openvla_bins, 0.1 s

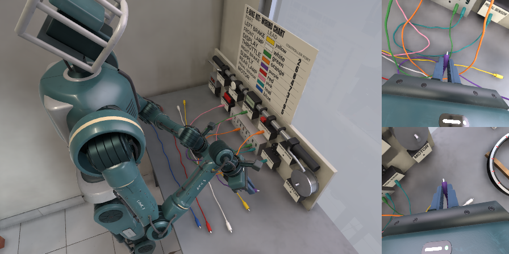R 205 211 862, 56 64 53, -13 69 -71, 11. L 95 113 1051, 48 36 80, 53 60 -60, 11. Base. Camera 908, 0 -71 -70

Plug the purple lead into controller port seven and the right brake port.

138 120 132 128 119 119 0 141 125 135 129 131 133 1 128 128 128
